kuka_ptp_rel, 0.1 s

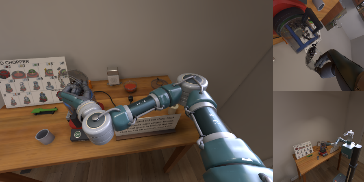R joints 86 17 -93 128 -6 -79 -15, 498 149 295, 98 -5 17, 9 97 -21, 0, tips 15 41 124, 24 52 125, 6 54 125, -10 43 56, -22 42 50. Torso joints 690. Base. Camera 137 -14 558, 74 -11 -67, -15 -99 0

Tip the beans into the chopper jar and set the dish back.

PTP_REL {A1 0.13, A2 -0.48, A3 -1.08, A4 0.14, A5 -1.22, A6 -0.61, A7 -0.94}
GRIP(0.3)
